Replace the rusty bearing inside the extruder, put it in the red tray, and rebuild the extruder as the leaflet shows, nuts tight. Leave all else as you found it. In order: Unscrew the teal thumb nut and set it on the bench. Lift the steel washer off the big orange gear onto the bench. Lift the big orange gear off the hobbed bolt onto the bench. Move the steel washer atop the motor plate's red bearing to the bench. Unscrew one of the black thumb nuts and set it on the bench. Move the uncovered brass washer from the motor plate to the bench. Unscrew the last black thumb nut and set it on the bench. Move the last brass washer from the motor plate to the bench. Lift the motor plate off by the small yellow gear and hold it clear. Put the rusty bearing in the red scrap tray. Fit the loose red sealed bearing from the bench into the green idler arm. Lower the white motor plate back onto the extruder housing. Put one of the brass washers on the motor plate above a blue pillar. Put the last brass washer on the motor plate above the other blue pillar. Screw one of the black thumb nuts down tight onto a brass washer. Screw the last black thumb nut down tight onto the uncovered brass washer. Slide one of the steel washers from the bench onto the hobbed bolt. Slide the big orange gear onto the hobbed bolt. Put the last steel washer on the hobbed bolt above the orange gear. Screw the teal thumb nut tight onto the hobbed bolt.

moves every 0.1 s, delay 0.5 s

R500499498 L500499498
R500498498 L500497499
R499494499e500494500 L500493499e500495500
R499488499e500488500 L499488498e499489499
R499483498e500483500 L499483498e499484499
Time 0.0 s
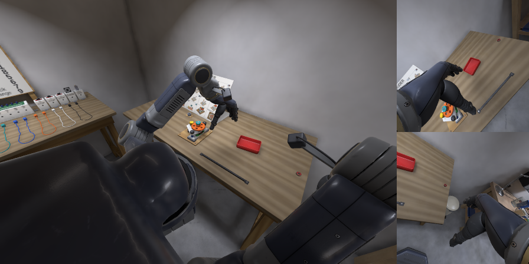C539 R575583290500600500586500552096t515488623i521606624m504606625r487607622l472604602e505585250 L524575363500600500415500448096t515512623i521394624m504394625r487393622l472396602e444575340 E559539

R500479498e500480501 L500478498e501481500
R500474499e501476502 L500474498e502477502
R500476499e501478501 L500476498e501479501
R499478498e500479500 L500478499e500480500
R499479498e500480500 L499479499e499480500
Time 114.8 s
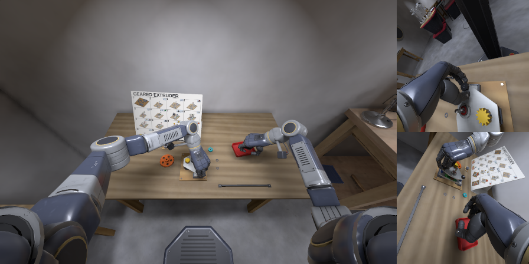C550 R561648342500600501406500533011t518528606i517566607m506543574r490540566l478539559e594613262 L498662324500600500451500587021t515474624i524437625m506437626r490460566l479461559e430590305 E500550

L500498499501446499500t501492499r500500497l501500497
L500498499500450500500t501491498i499505498m500505498r500500497
L501498499500455500500r500500497l501499498e483517471
L501499499500458500500r500500497l500500498
L501499500500458499500t502491498l500500498e500527469
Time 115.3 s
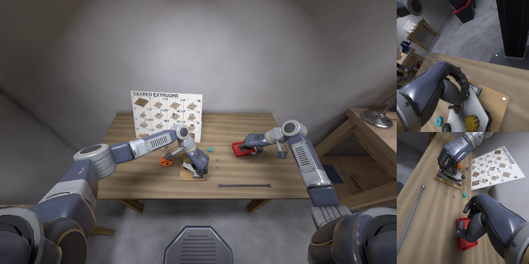C550 R561648342500600500406500533011t518528606i517566607m506543574r490540566l478539559e594613261 L498662324499600500415499552018t515472624i524438625m506439625r490460564l479461558e419593299 E500550

L500499501500458499500r500499497l500500498
L499500500500456500500
L498500500500453501500r500499498l500499498
L498500499500451501500
L499501498500451501500
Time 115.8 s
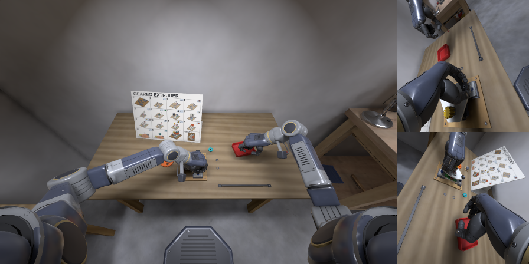C550 R561647342500600500406500533011t518528606i517566607m506543574r490540566l478539559e595613262 L498661324499600500406499467018t514472624i523439625m507439625r490460560l479460555e405602283 E500550

L499502497500453501500t503491497r500499499l500499499e544517486
L498503496500456501500
L498503496499458501500e526498525
L498503497499456501500t502491498r499498499e526493537
L499502499500452501500
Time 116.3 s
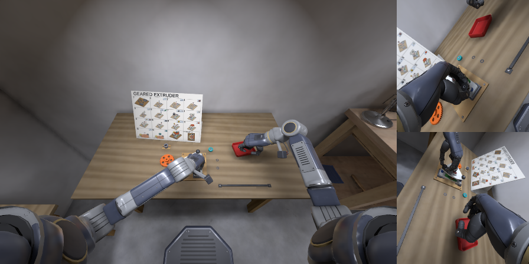C550 R561647342500600500406500533011t518528606i517566607m506543574r490540566l478539559e595613262 L498661325501600500465500406018t514472624i523439625m507439625r490459557l478459552e419622262 E500550

L500500498500459501500
L500500498499478501500
L500500498
Lt502492498i500503499
Lt502493499i500503500
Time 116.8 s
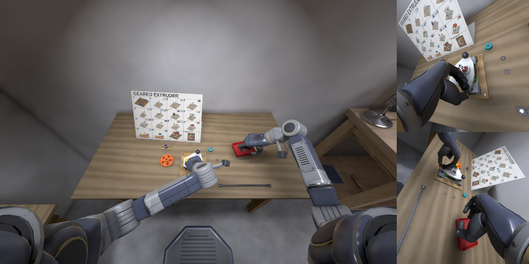C550 R561647342500600500406500533011t518528606i517566607m506543574r490540566l478539559e595612262 L498662325501600500547500412018t515472624i523439625m507440625r490457556l478458551e437625266 E500550

Lt501496499i500502500m500502499
L499501499500501500500t500499500i499500500m500501500
L499501499500503500500t500501500i499499499m500499500
L500500498500505500500t500503500i500498500m500498500
L500499498500515500500t500504500i500497500m500496500
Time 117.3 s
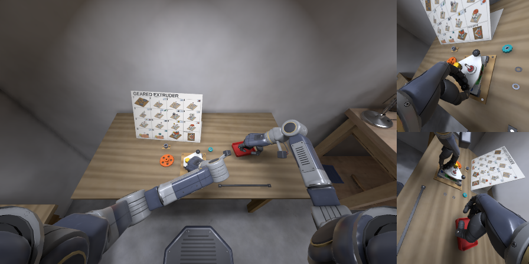C550 R561647342500600501406500533011t518528606i517566607m506543574r490540566l478539559e595613262 L498662325500600500570500429018t515472624i524439625m507439625r490457556l478458551e446622274 E500550

L500497498500532500500i500497500e475506482
L499497499500543500500t500501500i500497500m500497500
L498498499500544500500e472508464
L499498499500543499500i500498500m500496500r500502502l500501502
L499498501500544499500i500498500r500501504l501502503e476501477
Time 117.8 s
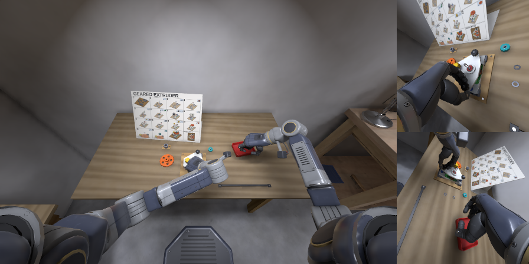C550 R561647342500600500406500533011t518528606i517566607m506543574r490540566l478539559e594613262 L498662324500600500565500424022t515474624i524436625m507437625r490457556l478458551e445623273 E500550

L499499502501545500500i500498500r500502507l501502506e467492500
L498500501501546500500t500501500l500500504
L498500500500547500500r500500504l500500503
L498500499500548500500r500500502l500500502
L498500499499547500500r500500502
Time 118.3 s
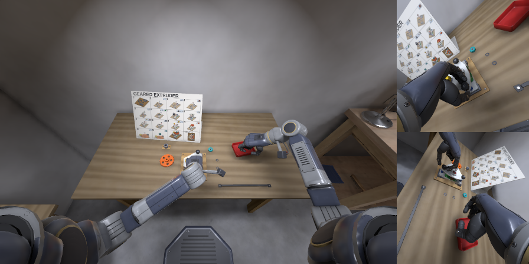C550 R561647342500600501406500533011t518528606i517566607m506543574r490540566l478539559e595613262 L498661324500600499491499400029t515476624i524432625m507432625r490458557l478459552e432627258 E500550

L498499500499546500500
L500498501500546500500r500500502l501500501
L500498501500547500500
L500498500500549499500
L500498500500549499500l500501501
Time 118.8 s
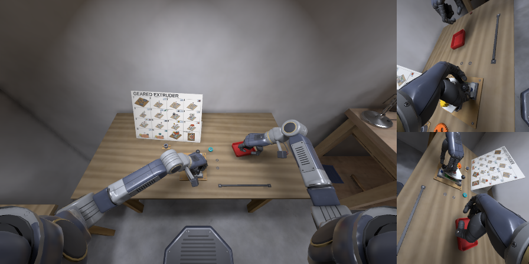C550 R561647342500600501406500533011t518528606i517566607m506543574r490540566l478539559e595612262 L498661324499600500417500445031t515476624i524431625m507430625r490459564l478460558e411615268 E500550

L500498499500549499500
L500500499500549500500e542483532
L499503500500549500500
L499502500500534499500
L499500499500514500500
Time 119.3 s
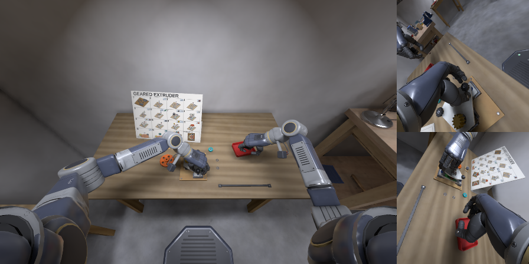C550 R561647342500600501406500533011t518528606i517566607m506543574r490540566l478539559e595613262 L498661324499600500405499531031t515476624i524431625m507430625r490459566l479460559e410599290 E500550

hold
L498500499
Li500501500m500502500
Lt500496500i500504500m500505500
Lm500505500
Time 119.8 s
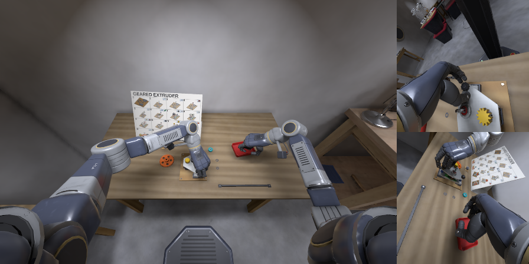C550 R561648342500600500406500533011t518528606i517566607m506543574r490540566l478539559e594613261 L498662324500600500453500588031t515476624i524431625m507430625r490459566l478461560e430592304 E500550

L499500499500499500500i500504500m500505500
L499499499500498500500t500497500i500504500m500505500
L499499499500498499500i500504501m500505500
L499499499500498499500t500500501i500504500m500500499
L499499499500496500500t500499500i500501500m499502499
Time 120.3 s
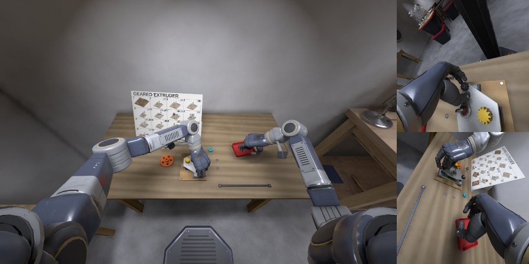C550 R561647342500600500406500533011t518528606i517566607m506543574r490540566l478539559e595613262 L498662324500600500454500589026t515475624i524433625m507434625r490459566l478461560e431592305 E500550

L499499499500494500500t501494499i500501499m499504499r500500498l501499498
L500499499501481500500t501491497i499503498m500506498r500500497e482504492
L500499498501463500500t501493498m500505498r500500497l501500497
L499499498500454500500t501492498i499505499m500506498r500500497l501500497e461514474
L499498498500452500500r500500497
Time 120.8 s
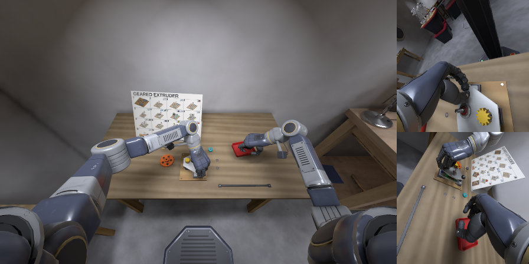C550 R561647342500600501406500533011t518528606i517566607m506543574r490540566l478539559e595613262 L498662324500600500450500587021t515473625i524438626m507437626r490459566l478461560e430592304 E500550

L500498499500452500500t502490498r500500497l500500498
L501498499500453499500r500500497l500500498e475511472
L500499499500454499500t502488497i499505498m500506498l500500498
L500499499500455500500r500499497l500499498
L500499500500456500500l500499498
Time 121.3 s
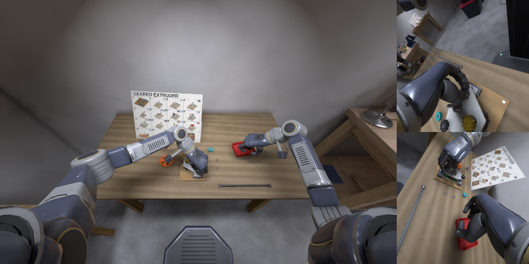C550 R561647342500600500406500533011t518528606i517566607m506543574r490540566l478539559e595613261 L498662324499600501411499545018t514471624i524438625m506439625r490459562l479461556e417596296 E500550

L500499500500455500500i499505499r500499498
L499499500500454500500
L498500500500453500500r500499499l500499499
L498501499500452501500
L498502498500454501500
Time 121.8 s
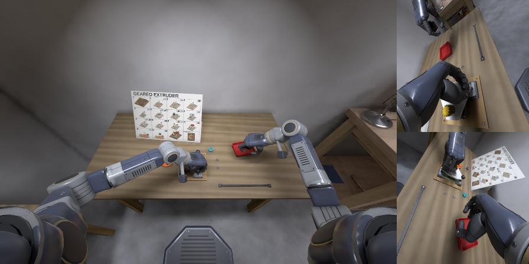C550 R561647342500600500406500533011t518528606i517566607m506543574r490540566l478539559e595613262 L498661324500600500408500461017t514471624i524439625m507439626r490459558l478460553e405604281 E500550

L498503497499456501500e536510499
L498503497499458501500
L499502498500459501500e524495532
L499502498499457501500
L499501499499453501500t504489497r499499499
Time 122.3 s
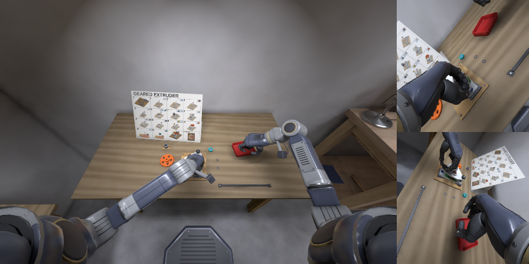C550 R561647342500600500406500533011t518528606i517566607m506543574r490540566l478539559e595613262 L498661325501600500472501404017t514471624i524439625m507439626r490458556l478459551e422624259 E500550

L500500498499462501500
L500500498499482501500
hold
R498499499
L499501498499500501500
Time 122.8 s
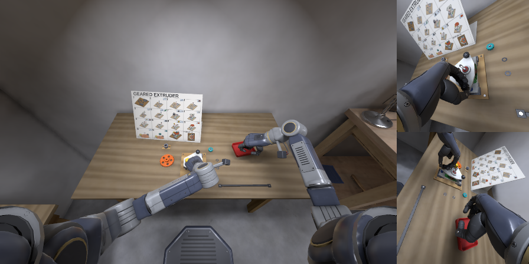C550 R561647342500600501406500533011t518528606i517566607m506543574r490540566l478539559e595613262 L498662325501600501550500413017t514471624i524439625m507439626r490458556l478459551e438625267 E500550

hold
hold
L500500499500501500500t502494499i500502499m500503499
L499500499500502500500t500501500i500501500m500501500
L499500498500504500500t500502500i500499500m500499500
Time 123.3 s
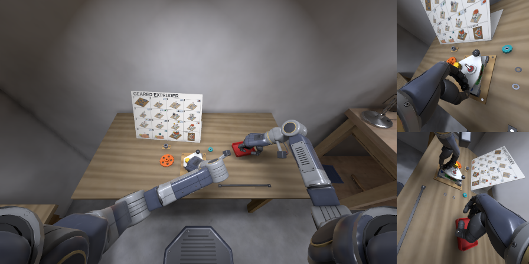C550 R561647342500600501406500533011t518528606i517566607m506543574r490540566l478539559e595613262 L498662325501600501570500429017t514471624i524439625m507439626r489457556l478458551e446623274 E500550

L500500498500509500500t500503500i500497500m500497500
L500498498499526500500t500503500i500496500m500496500e480505488
L500497499499542500500t500504500i500493500m500492500r500501502l500501501
L499497499500546500500t501502500m500493499r501503503l500501503e470509465
L498497499501544500500i500497500m500496499r500502506e474506465
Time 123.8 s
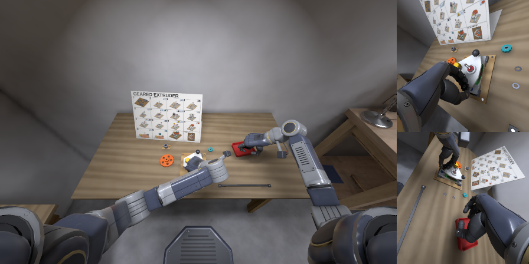C550 R561647342500600501406500533011t518528606i517566607m506543574r490540566l478539559e594613262 L498662325500600501569500427019t514473624i524438626m507438626r489457556l478458551e445623274 E500550

L499498500501544500500r500501504l501501506e475501474
L499499502500546499500m500501500e467493494
L498500502500548500500r500500502l500500503
L498500500500548500500r500500502l500500502
L498500499500548500500r500500502e456462544
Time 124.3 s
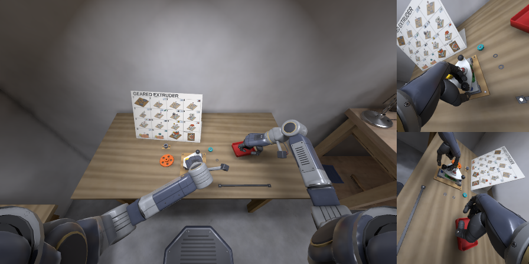C550 R561647342500600501406500533011t518528606i517566607m506543574r490540566l478539559e595613262 L498661324500600499513499401032t515476624i524430626m507429625r490459558l478459553e434626263 E500550

L498500499500547500500r500500502
L499499500499545500500r500500502l501501501
L500498500499544500500r500500502
L500498501500544499500
L500498501500545499500
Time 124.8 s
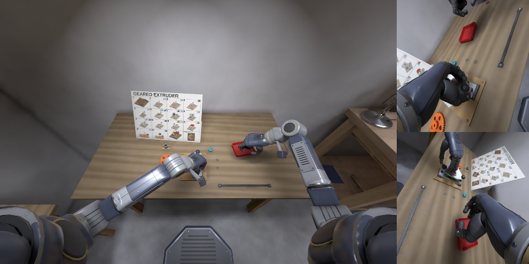C550 R561647342500600500406500533011t518528606i517566607m506543574r490540566l478539559e595612262 L498661324500600500431500428032t515477624i524430626m507430625r490460563l478460559e416620264 E500550

L500498500500549499500
L500499499500553499500
L499501500500554500500
L499503500500547500500e543484528
L500501499500526499500
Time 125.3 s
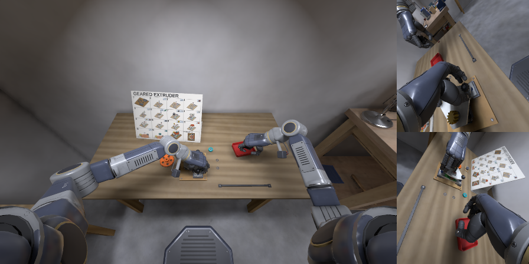C550 R561647342500600501406500533011t518528606i517566607m506543574r490540566l478539559e595613262 L498661324499600500400499505032t515477624i524430626m507430625r490460566l479461560e407600287 E500550

L499500499
L497500499500501500500
hold
hold
Lt500496500i500506500m500505500
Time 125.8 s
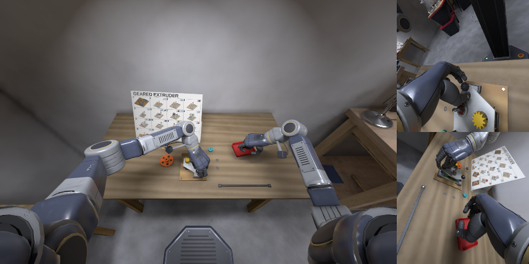C550 R561647342500600500406500533011t518528606i517566607m506543574r490540566l478539559e594612261 L498662324500600500443500582032t515477624i524430626m507430625r490460566l479461560e426592303 E500550

L500499499501499500500
Lt500496500i500506500m500505500
L499500499500498500500t500497500i500506500m500505500
L499500499t500497500i500506500m500505500
L499499499500497500500t500501500i499501499m500502500
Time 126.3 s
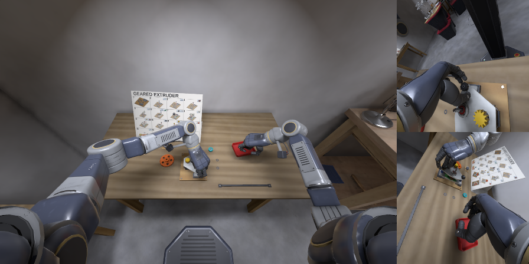C550 R561647342500600500406500533011t518528606i517566607m506543574r490540566l478539559e595613262 L498662324500600500445501583031t515476624i524430626m507430625r490460566l479461560e428592304 E500550

L499499499500495500500t500496499i499503499m500501499l500500499
L500499499500491500500t501491498i499504498m499503498r500500497l500500498
L500499499500474500500t501488497i499506498m499505498l501500497
L500499499500456500500i499506498r500500497e463512475
L500498498501448500500i499507498r500500497l501499497
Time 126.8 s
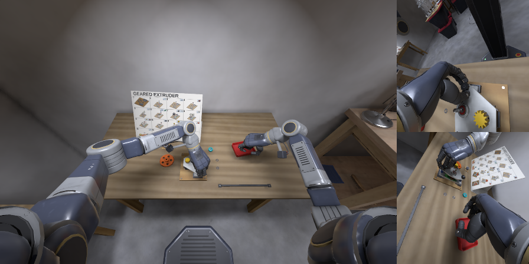C550 R561647342500600501406500533011t518528606i517566607m506543574r490540566l478539559e595613262 L498662324500600500443500582020t515473624i525438626m507437626r490460566l479461560e427592304 E500550

L500498499501448500500r500500497
L501498499500452500500m500505498r500500497l500500498
L501498500500455500500t503490497r500499497l500500498
L501499500500457499500
L500499500500457499500r500499497l500499498
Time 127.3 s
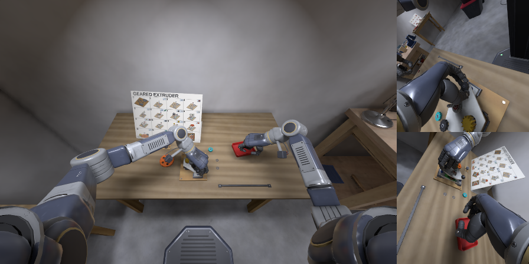C550 R561647342500600500406500533011t518528606i517566607m506543574r490540566l478539559e594613262 L498662324499600500410499544017t514471624i524439625m506438625r490460563l479461557e417596297 E500550

L499499500500455500500
L498500500500453500500
L498500500500452500500t504489498r500499499l500499499
L499500499500451501500e547531468
L498502497500451502500e545520485
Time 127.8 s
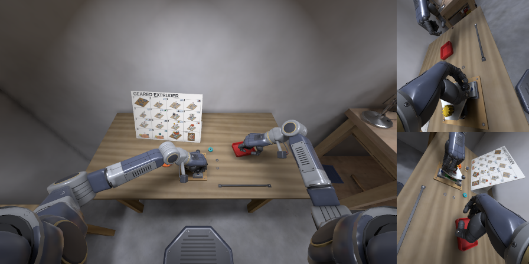C550 R561648342500600500406500533011t518528606i517566607m506543574r490540566l478539559e595613262 L498661324500600500409500459017t514471624i524440625m506439625r490459559l479460553e405604281 E500550

L498503497500453502500r499499499l500499499e537509505
L498503497499455501500
L498502497499455501500e529495532
L498501498500452501500
L500500499500455501500
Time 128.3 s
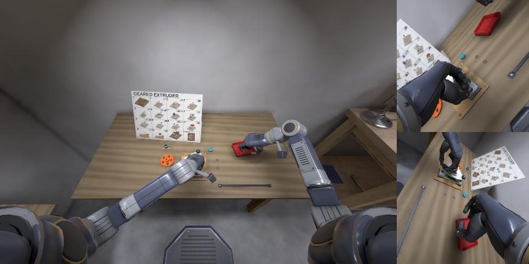C550 R561647342500600501406500533011t518528606i517566607m506543574r490540566l478539559e595613262 L498661325501600500475501403017t514471624i524439625m506438625r490458556l478459552e422624260 E500550

L501500499500473501500
hold
L498500498
hold
hold
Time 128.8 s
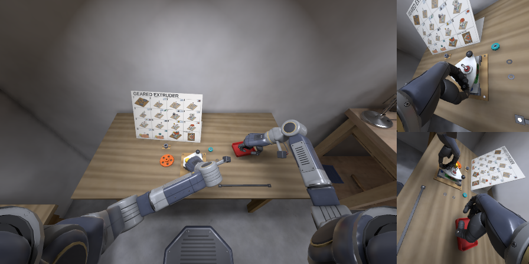C550 R561647342500600501406500533011t518528606i517566607m506543574r490540566l478539559e595612262 L498662325501600501559500419017t515471624i524439625m506439625r489457556l478458551e440624270 E500550

hold
L499499499500501500500t502494499i499503499m500502499
L499500499500502500500t500501500i500501500m500501500
L500500499500504500500t500501500i500499500m500499500
L500499498500509500500t500503500i500497500m500497500
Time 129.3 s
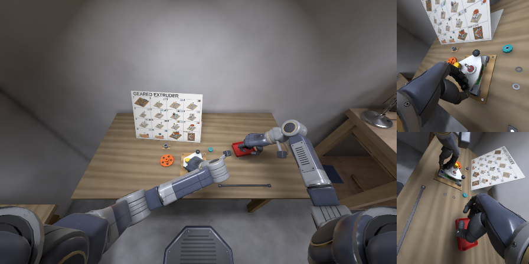C550 R561647342500600500406500533011t518528606i517566607m506543574r490540566l478539559e595613262 L498662324500600501570501429017t515471624i524439625m506439625r489457556l478458551e446622274 E500550

L500498498500526500500t500503500i500496500m500496500e479505488
L499497499499542499500t500504500i500493500m500494500r500501502l500501501
L498497499499546500500m500495500r500502506l501503503e468508466
L499497500501545500500t501501500i499496500l501502506e473505467
L499498501501545500500r500500502l500500504e472500477
L499499501500547500500r500500504l500500503e463491497
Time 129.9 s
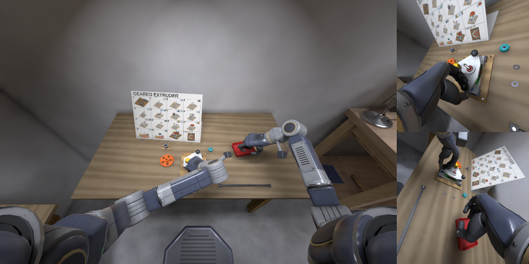C550 R561647342500600500406500533011t518528606i517566607m506543574r490540566l478539559e594613262 L498662324499600500565501424021t514473624i525437626m506437625r489457556l478458551e444623273 E500550

L499499501500549500500r500501505
L498500500500550500500l501500502
L498500499500549500500
L498500499499547500500l501500502
L499499499499545500500
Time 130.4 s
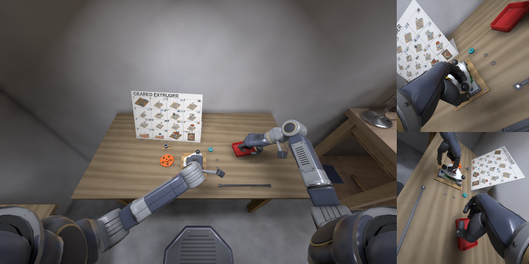C550 R561647342500600501406500533011t518528606i517566607m506543574r490540566l478539559e595613262 L498661325500600500487500401031t515476624i524430626m506430625r490459561l478460556e428626259 E500550

L500498501499543499500
L500498501500543499500l500501501
L500498501500545500500
L500498500500549500500
L500499499500552499500
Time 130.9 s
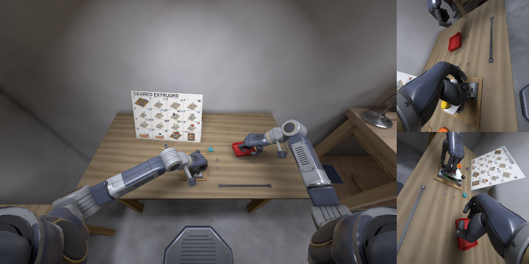C550 R561648342500600501406500533011t518528606i517566607m506543574r490540566l478539559e595613262 L498661324499600500413499452031t515476624i524430626m506430625r490460566l479460558e407609276 E500550

L499502499500554499500e544485532
L499503500500547500500
L500501500500526500500
L499500499500508500500
hold
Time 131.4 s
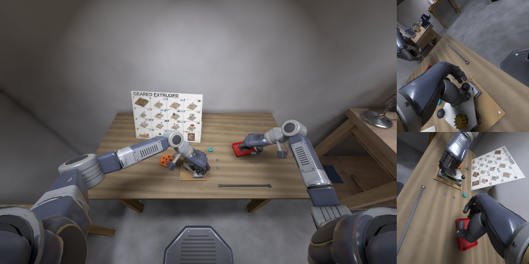C550 R561647342500600501406500533011t518528606i517566607m506543574r490540566l478539559e595613262 L498661324499600500406499535031t515476624i524430626m506430625r490460566l478461560e413596294 E500550

hold
hold
hold
L500500499
hold
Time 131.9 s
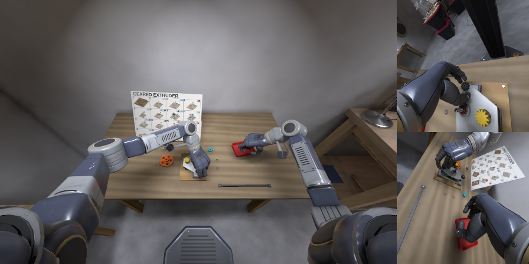C550 R561648342500600500406500533011t518528606i517566607m506543574r490540566l478539559e594613261 L498662324500600500446500584031t515476624i524430626m506430625r490460566l478461560e428591304 E500550

hold
Lt500498500i500502500m501501500
Lt500495500i500506500m501505500
L499500499500499500500
L499500499500498500500t500496500i500506500m500505500
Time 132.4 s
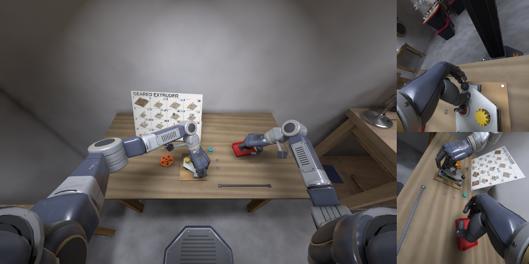C550 R561648342500600500406500533011t518528606i517566607m506543574r490540566l478539559e594613262 L498662324500600500446500584031t515476624i524430626m506430625r490460566l478461560e428591304 E500550

L499499499500498500500t500496500i500506500m500505500
L499499498500498499500t500501500i500501500m500505500
L499499498500496499500t500498499i500503499m500501499
L500499499500491500500t501492498i499504499m499501499r500499498l501499498
L500499499500473500500t501488497i499505498m499502498r500500497e477506488
L500498498500456500500i499505498m500504498l501500497
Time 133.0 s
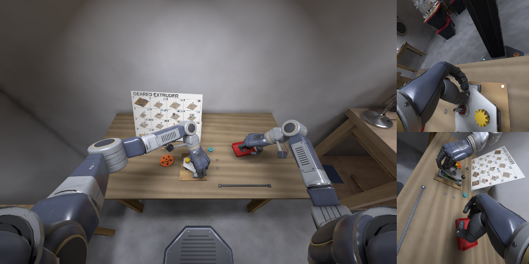C550 R561647342500600500406500533011t518528606i517566607m506543574r490540566l478539559e594613262 L498662324500600500445500583022t515472624i524436626m507435625r490460566l478461560e428592304 E500550

L499498498500448500500i499506498r500500497l501500497
L500498498501447500500t503490498m500504499r500500497e465511470
L501498499500452500500t503489498r500500497l500500498
L501498500500457499500t504489497r500500497l500500498
L501499500500458500500i499506498m500505498l500500498
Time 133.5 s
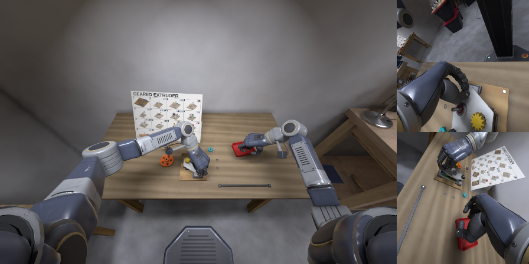C550 R561648342500600500406500533011t518528606i517566607m506543574r490540566l478539559e594613261 L498662324500600500428500569019t514471624i524438626m506437625r490460565l479460558e422593301 E500550

L500499500500458500500r500499497l500499498
L500499501500457500500
L499499500500454500500
L498500500501452500500r500499499l500499498
L498500499501451500500
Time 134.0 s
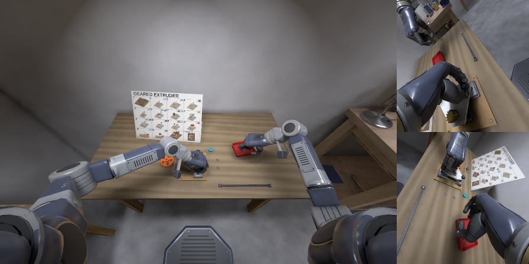C550 R561647342500600501406500533011t518528606i517566607m506543574r490540566l478539559e595613262 L498661324499600500401500484018t514470624i524438625m506437625r490460560l479460555e405599286 E500550

L498501498500451501500e550527474
L498503497499452501500r500499499e541513499
L498503497499454501500
L498502498499456501500e531496530
L499502498499454501500r500499499
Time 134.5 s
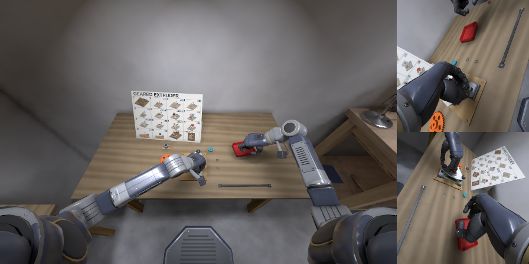C550 R561647342500600500406500533011t518528606i517566607m506543574r490540566l478539559e595613262 L498661325501600500446501416018t514471624i524439625m507438625r490459557l478459552e415618266 E500550

L499501499500453501500
L500500498500468501500
hold
L499500499499498501500
hold
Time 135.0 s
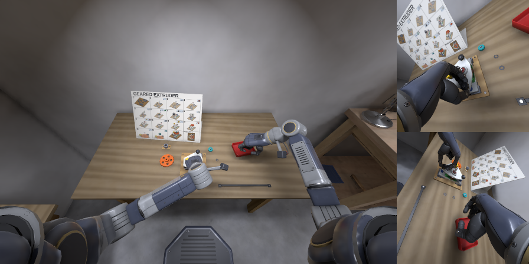C550 R561647342500600500406500533011t518528606i517566607m506543574r490540566l478539559e594612262 L498661325501600500531500405017t514470624i524438625m507438625r490458556l478459551e435625266 E500550

Lt504488497
hold
Lt503492498i499504499m500503499
Lt501498500i500501500m500501500
L499500499500502500500t500501500i500499500m500499500
